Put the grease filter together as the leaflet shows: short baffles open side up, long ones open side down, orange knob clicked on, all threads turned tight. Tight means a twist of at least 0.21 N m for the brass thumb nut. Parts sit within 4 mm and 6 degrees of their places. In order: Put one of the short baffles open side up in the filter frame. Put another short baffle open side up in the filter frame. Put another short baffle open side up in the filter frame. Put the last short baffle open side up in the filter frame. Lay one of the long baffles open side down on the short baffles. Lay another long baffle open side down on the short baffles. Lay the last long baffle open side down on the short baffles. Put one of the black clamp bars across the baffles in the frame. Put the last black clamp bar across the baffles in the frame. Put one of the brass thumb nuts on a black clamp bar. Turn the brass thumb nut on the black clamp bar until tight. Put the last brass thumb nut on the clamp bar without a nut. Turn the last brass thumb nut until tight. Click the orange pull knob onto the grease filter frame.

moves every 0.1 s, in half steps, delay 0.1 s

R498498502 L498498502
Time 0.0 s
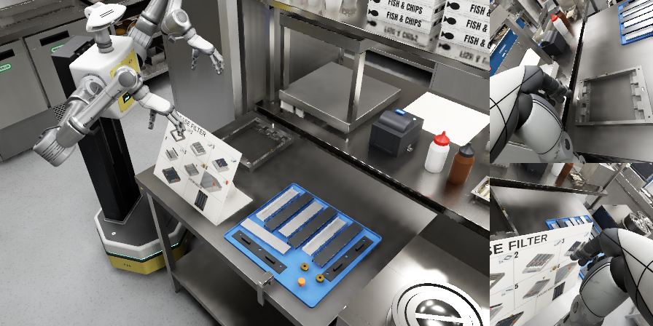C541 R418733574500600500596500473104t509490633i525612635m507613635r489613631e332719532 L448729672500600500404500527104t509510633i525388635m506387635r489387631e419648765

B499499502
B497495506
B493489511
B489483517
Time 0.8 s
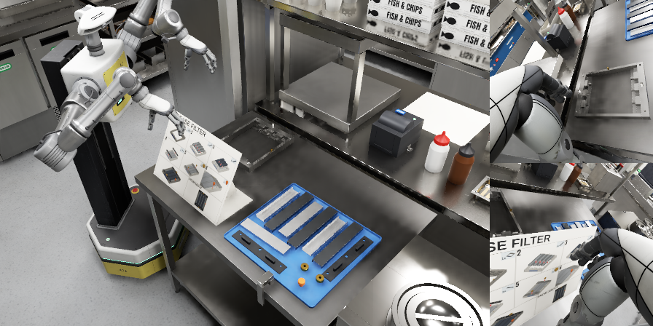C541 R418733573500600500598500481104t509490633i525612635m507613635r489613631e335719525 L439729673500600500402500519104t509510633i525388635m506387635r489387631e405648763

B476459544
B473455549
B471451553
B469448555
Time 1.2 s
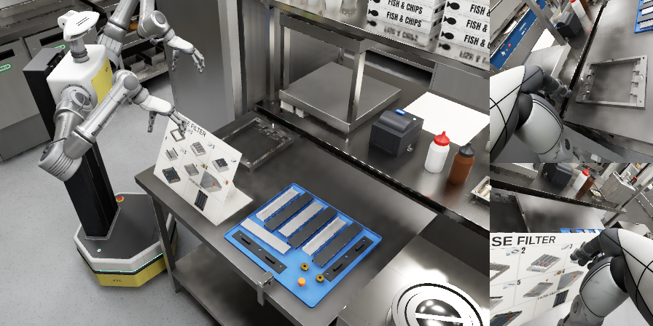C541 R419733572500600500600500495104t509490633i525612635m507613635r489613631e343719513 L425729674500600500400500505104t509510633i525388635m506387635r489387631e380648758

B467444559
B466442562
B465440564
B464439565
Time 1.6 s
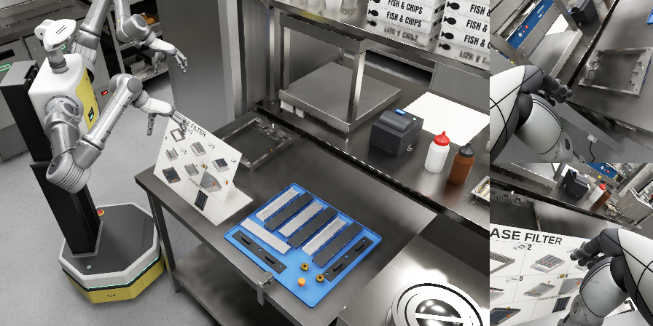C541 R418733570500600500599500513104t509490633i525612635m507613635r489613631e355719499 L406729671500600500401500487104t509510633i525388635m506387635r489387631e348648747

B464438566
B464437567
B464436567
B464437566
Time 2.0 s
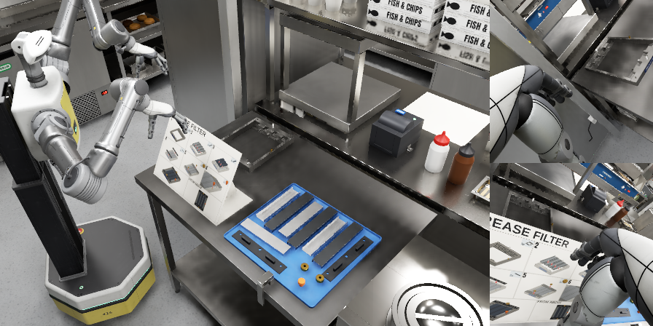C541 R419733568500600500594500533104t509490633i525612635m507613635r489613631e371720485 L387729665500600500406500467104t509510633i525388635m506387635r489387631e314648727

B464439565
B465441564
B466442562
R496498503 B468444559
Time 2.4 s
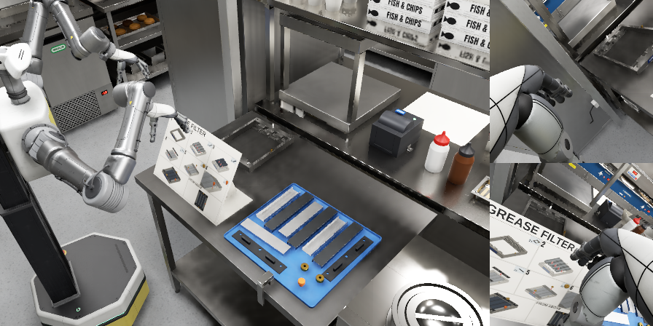C541 R420733566500600500586500551104t509490633i525612635m507613635r489613631e389720476 L369729654500600500414500449104t509510633i525388635m506387635r489387631e286648701

B469447556
B471451553
B473455549
B475459544
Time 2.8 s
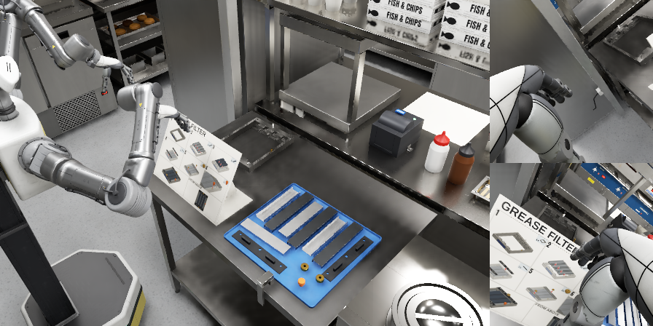C541 R422733564500600500576500565104t509490633i525612635m507613635r489613631e407720470 L357729643500600500424500435104t509510633i525388635m506387635r489387631e266648674

B477463540
B480468534
B483472529
B486478524
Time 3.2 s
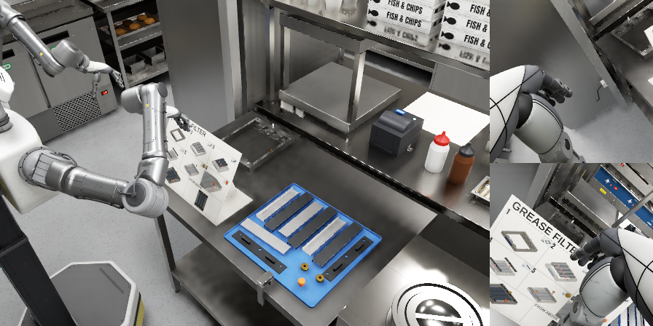C541 R423733563500600500568500573104t509490633i525612635m507613635r489613631e420720468 L349729634500600500432500427104t509510633i525388635m506387635r489387631e255648654

B489483519
B493489513
B496494507
B499497502
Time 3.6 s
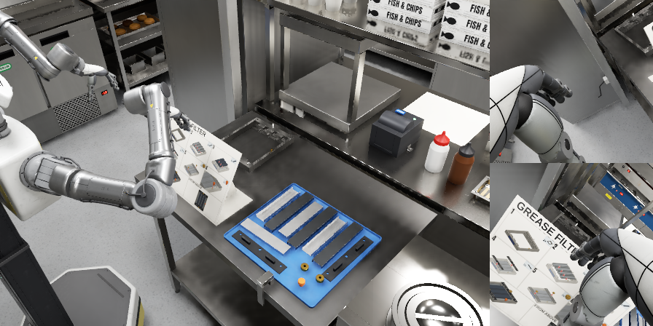C541 R423733563500600500564500577104t509490633i525612635m507613635r489613631e426720468 L346729630500600500436500423104t509510633i525388635m506387635r489387631e250648643

B500496500
B499491501
B498486503
B498480504
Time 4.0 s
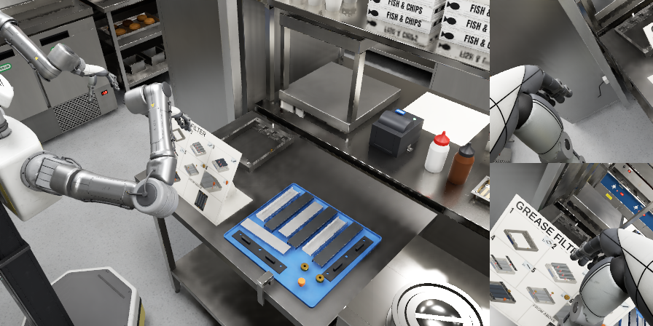C541 R425733563500600500564500577104t509490633i525612635m507613635r489613631e428720467 L347729629500600500436500423104t509510633i525388635m506387635r489387631e251648641

B497476504
B497471505
B496467506
B496463507
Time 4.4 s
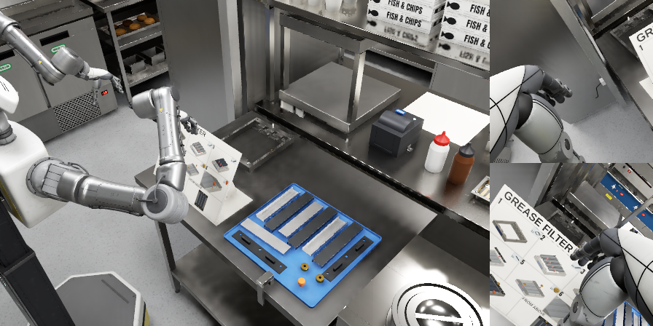C541 R432733556500600500563500578104t509490633i525612635m507613635r489613631e435719461 L354729621500600500437500422104t509510633i525388635m506387635r489387631e257648633

B496459507
B495455508
B495451509
B495448510
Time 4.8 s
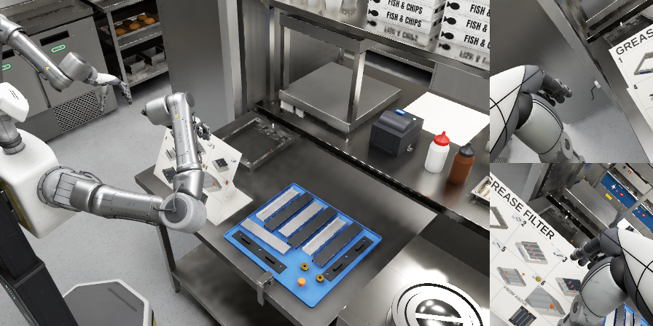C541 R445733546500600500561500579104t509490633i525612635m507613635r489613631e449719452 L365729610500600500439500421104t509510633i525388635m506387635r489387631e267648620

B494445510
B493442510
B494439511
B494437512
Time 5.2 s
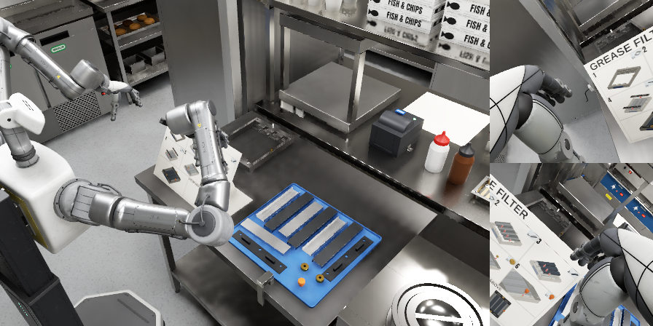C541 R461733533500600500559500581104t509490633i525612635m507613635r489613631e468719440 L379729595500600500441500419104t509510633i525388635m506387635r489387631e281648602

B493435512
B493434512
B493432512
B493431512
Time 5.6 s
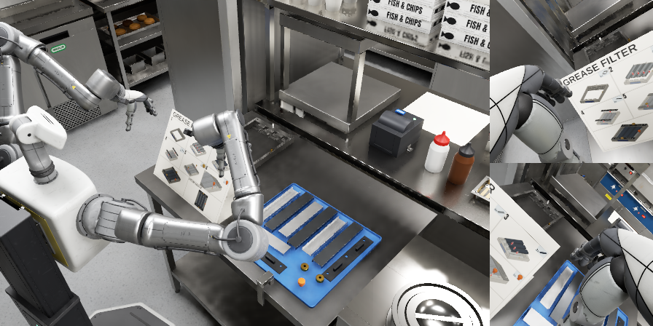C541 R481733520500600500556500583104t509490633i525612635m507613635r489613631e491720426 L397729578500600500444500417104t509510633i525388635m506387635r489387631e298648582

B493431512
B493432513
B493431513
B493432512
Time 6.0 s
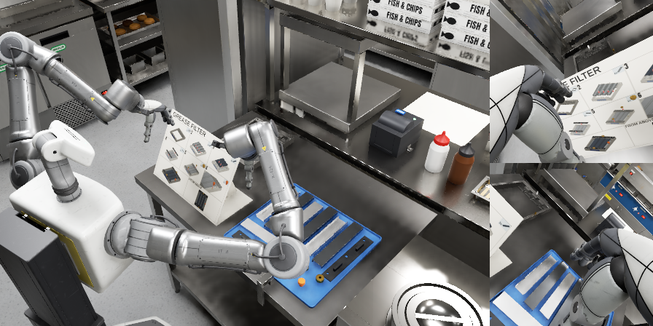C541 R503733506500600500552500585104t509490633i525612635m507613635r489613631e516719413 L417729560500600500448500415104t509510633i525388635m506387635r489387631e317648561

B493433512
B493434512
B493435512
B493437511
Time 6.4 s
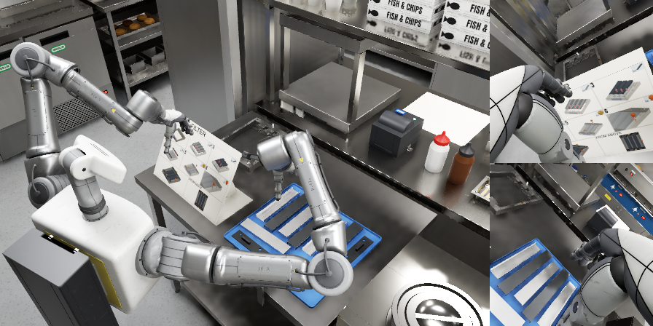C541 R524733493500600500549500587104t509490633i525612635m507613635r489613631e541720401 L436729544500600500451500413104t509510633i525388635m506387635r489387631e337648541

B494440511
B494442511
B494445510
B495448509
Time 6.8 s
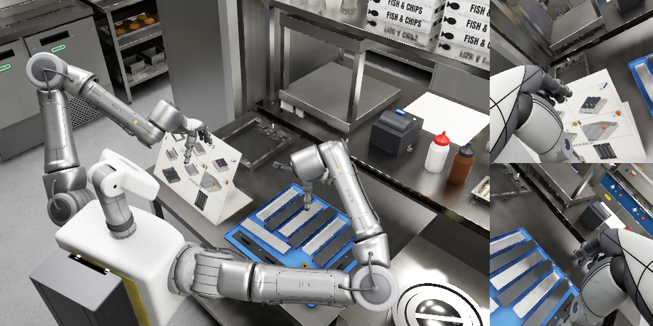C541 R544733482500600500546500589104t509490633i525612635m507613635r489613631e564719391 L454729531500600500454500411104t509510633i525388635m506387635r489387631e355648524

B495452509
B495456508
B496459507
B496463507
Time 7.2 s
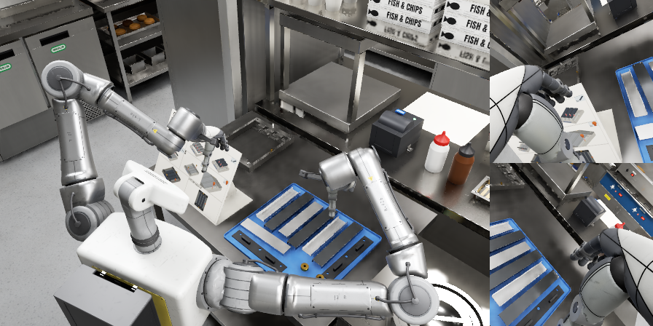C541 R559733474500600500544500590104t509490633i525612635m507613635r489613631e583719383 L468729521500600500456500410104t509510633i525388635m506387635r489387631e370648511

B496468506
B497472505
B498476504
B498481504
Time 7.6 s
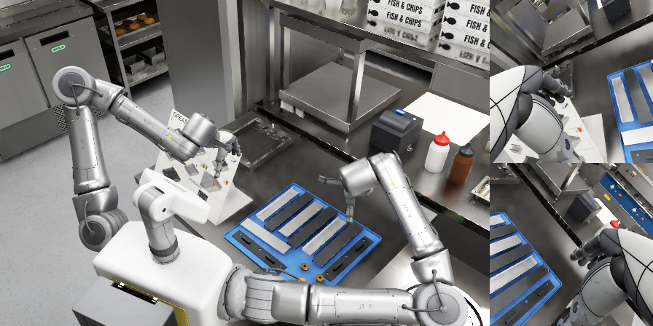C541 R570733469500600500542500591104t509490633i525612635m507613635r489613631e596719378 L478729514500600500458500409104t509510633i525388635m506387635r489387631e380648502

B498487503
B499492501
B500496500
hold
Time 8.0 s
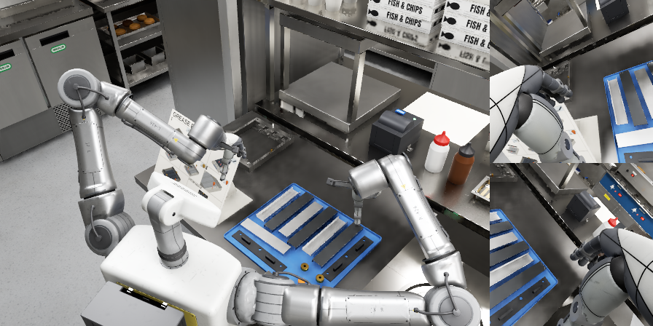C541 R574733467500600500542500591104t509490633i525612635m507613635r489613631e601719376 L482729511500600500458500409104t509510633i525388635m506387635r489387631e385648498

hold
hold
hold
hold
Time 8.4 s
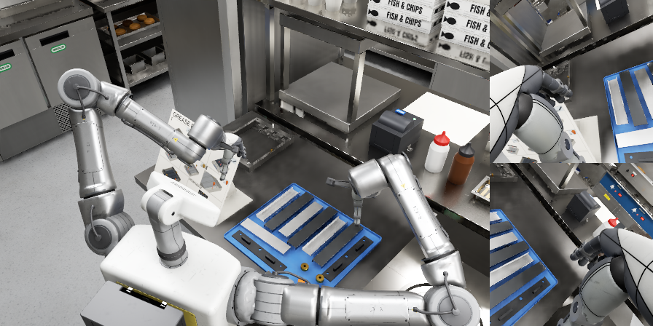C541 R573733467500600500542500591104t509490633i525612635m507613635r489613631e601719376 L481729512500600500458500409104t509510633i525388635m506387635r489387631e385648498

R498492498 L498494498
R496482499e501486504 L496484499e503486504
R496470499e500472502 L496470499e503470504
R496460499e500462502 L496458499e503460504
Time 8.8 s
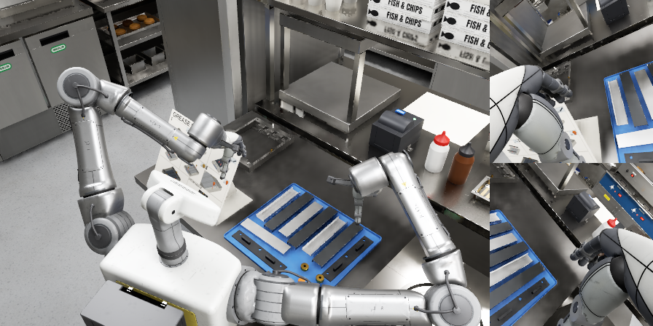C541 R574731467500600500542500591104t509490633i525612635m507613635r489613631e601718376 L482726512500600500458500409104t509510633i525388635m506387635r489387631e385647498

R498450498e501458506 L496450499e502458500
R498442498e502454508 L498444498e500456498
R498450498e501458506 L498450498e502458500
R496458499e501462504 L496458499e502460502
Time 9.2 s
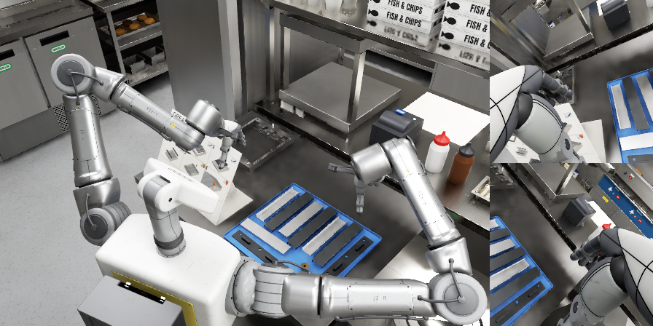C541 R574720467500600500542500591104t509490633i525612635m507613635r489613631e602708377 L482715512500600500458500409104t509510633i525388635m506387635r489387631e385637497

R496458499e501462504 L496460499e503462504
R498456498e500460502 L498458498e503460504
R498456498e500460502 L498458498e503460504
R496458499e500462502 L496458499e502460502
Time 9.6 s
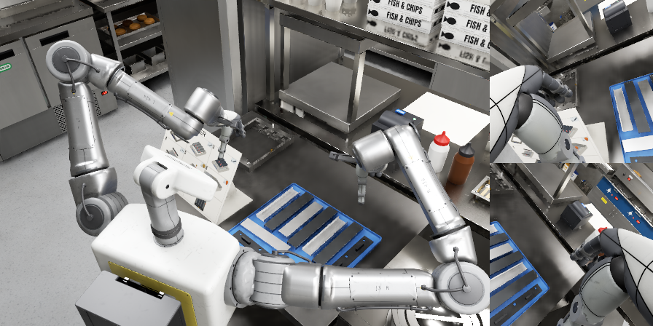C541 R574711467500600500542500591104t509490633i525612635m507613635r489613631e602699377 L482706512500600500458500409104t509510633i525388635m506387635r489387631e385628497

R496460499e501464504 L496460499e502460502
R498460498e500464502 L496460499e505462503
R498458498e500462502 L498458498e503462504
R496460499e500462502 L498460498e503462504
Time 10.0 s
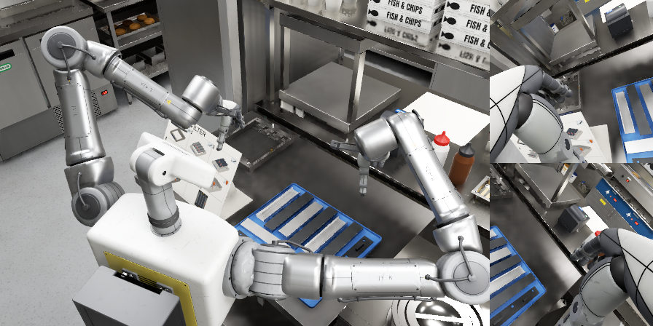C541 R574702467500600500542500591104t509490633i525612635m507613635r489613631e602691377 L481698512500600500458500409104t509510633i525388635m506387635r489387631e385620497

R495460497e501464504 L496460499e503462504
R497464496e500464502 L496464499e505462505
R498474498e500470498 L496474499e508466507
R496486499
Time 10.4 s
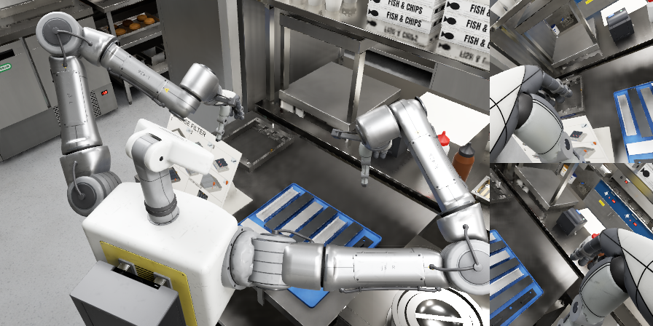C541 R574695467500600500542500591104t509490633i525612635m507613635r489613631e601682376 L482690512500600500458500409104t509510633i525388635m506387635r489387631e385611498

hold
hold
R498496498
hold
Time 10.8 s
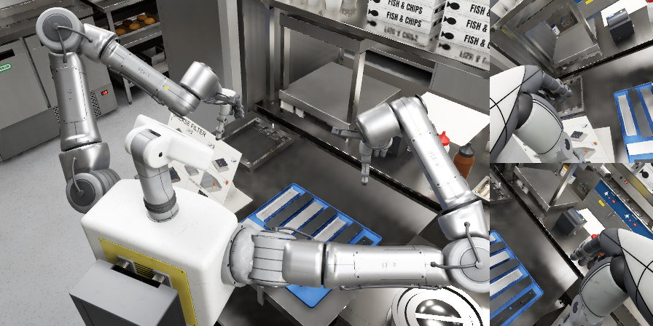C541 R574694468500600500542500591104t509490633i525612635m507613635r489613631e601680376 L482689512500600500458500409104t509510633i525388635m506387635r489387631e385609498

hold
hold
Lr499517501
Lr499546491
Li501500500r500565460
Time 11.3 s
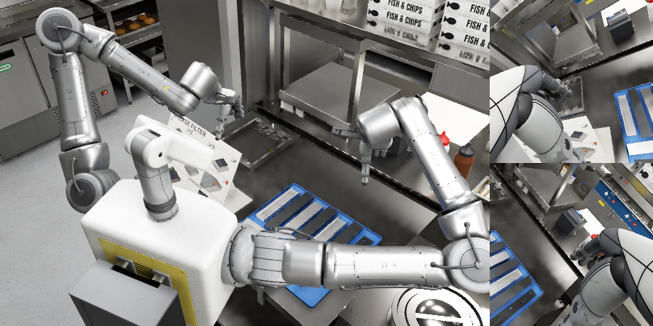C541 R574694467500600500542500591104t509490633i525612635m507613635r489613631e601680376 L481689512500600500458500409104t509510633i525388635m506387635r488391632e385609498

Lr501548443
Lr502520454
hold
Lr501500494
